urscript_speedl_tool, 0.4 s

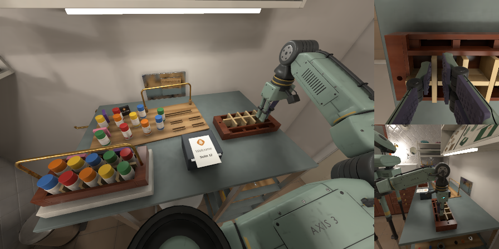R 337 346 429, 0 100 0, -98 0 -20, 15. Base. Head -8 43. Camera 420, 0 68 73, 100 0 0

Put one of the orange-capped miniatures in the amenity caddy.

speedl(in_tool([-0.017, 0.167, -0.034, 0.00, 0.00, 0.00]), a=5)
rq_move(172)
set_base([0.000, 0.000, 0.000])
set_head([0.00, 0.00])
